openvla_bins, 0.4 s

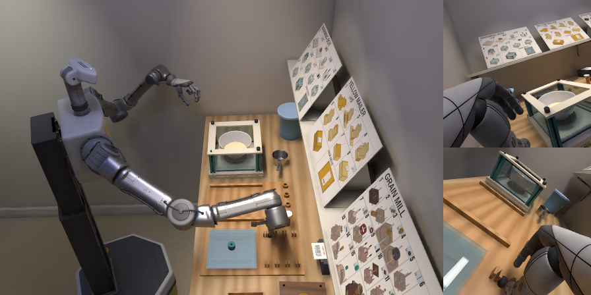R 202 335 1747, 6 74 67, 3 -67 74, 15, tips 15 29 134, 17 73 135, 7 47 80, -11 43 71. L -157 -245 2220, 42 89 18, -87 33 38, 40, tips 14 -23 134, 26 -79 135, 7 -79 135, -11 -43 71. Base. Camera 1432, -6 -78 -63

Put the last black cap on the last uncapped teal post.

128 129 130 128 128 128 37 128 128 128 128 128 128 128 128 128 128 128 128 128 128 128 128 128 128 98 128 128 128 128 128 128 128 128 128 128 128 128 128 128 128
